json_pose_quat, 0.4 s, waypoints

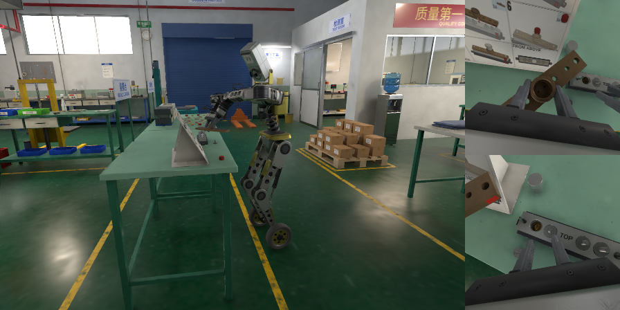R 460 -52 89, 50 21 -84, 39 -92 0, 34. L 467 142 150, 54 -11 -83, -20 -98 0, 46. Base. Camera 883 1827 424, -30 -92 -26, -95 31 -2
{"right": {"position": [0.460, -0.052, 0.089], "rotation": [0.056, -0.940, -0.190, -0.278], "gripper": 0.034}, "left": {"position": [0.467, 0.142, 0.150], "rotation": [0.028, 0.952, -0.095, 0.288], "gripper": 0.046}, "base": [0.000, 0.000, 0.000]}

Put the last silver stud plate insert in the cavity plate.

{"right": {"position": [0.421, 0.004, 0.062], "rotation": [0.055, -0.939, -0.184, -0.286]}, "left": {"position": [0.466, 0.142, 0.154], "rotation": [0.028, 0.952, -0.095, 0.291], "gripper": 0.034}}
